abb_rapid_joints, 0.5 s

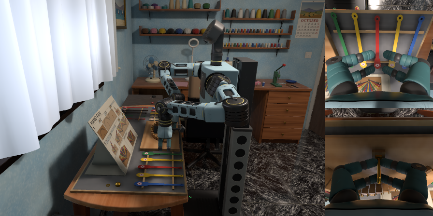R joints 92 14 -118 125 63 -71 28, 304 -8 43, 21 2 -98, -1 100 2, 2, tips 19 -9 109, 19 9 109, -19 6 107, -19 -6 107. L joints 113 98 -123 132 80 -84 -54, 326 360 114, 0 0 -100, 0 100 0, 14, tips 19 15 109, 19 -15 109, -19 -15 109, -19 15 109. Torso joints 687. Base. Camera 308 1338 662, 3 -95 -32, -100 -3 1
T_ROB_R: MoveAbsJ [91.8,14.2,-117.7,125.0,62.8,-71.0,27.6], vmax, fine, tool0;
T_ROB_R: g_MoveTo 2.0;
T_ROB_R: Set_thumb [18.6,-8.9,109.3];
T_ROB_R: Set_index [18.6,9.3,109.3];
T_ROB_R: Set_middle [-18.6,5.8,107.4];
T_ROB_R: Set_ring [-18.6,-5.8,107.4];
T_ROB_L: MoveAbsJ [112.7,98.4,-123.0,132.3,80.4,-84.3,-54.5], vmax, fine, tool0;
T_ROB_L: g_MoveTo 14.3;
T_ROB_L: Set_thumb [18.6,15.1,109.1];
T_ROB_L: Set_index [18.6,-15.4,109.0];
T_ROB_L: Set_middle [-18.6,-15.4,109.0];
T_ROB_L: Set_ring [-18.6,15.2,109.0];
Set_torso [686.7];
Set_base [0.0,0.0,0.0];

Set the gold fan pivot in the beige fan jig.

T_ROB_R: MoveAbsJ [91.4,14.0,-118.0,124.6,62.4,-70.8,27.6], vmax, fine, tool0;
T_ROB_R: g_MoveTo 5.9;
T_ROB_R: Set_thumb [18.6,-11.9,109.3];
T_ROB_R: Set_index [18.6,12.3,109.3];
T_ROB_R: Set_middle [-18.6,8.9,107.5];
T_ROB_R: Set_ring [-18.6,-9.0,107.5];
T_ROB_L: g_MoveTo 14.2;
T_ROB_L: Set_thumb [18.6,14.6,109.2];
T_ROB_L: Set_index [18.6,-15.8,109.2];
T_ROB_L: Set_middle [-18.6,-15.8,109.1];
T_ROB_L: Set_ring [-18.6,15.6,109.1];
Set_base [0.0,0.2,0.0];
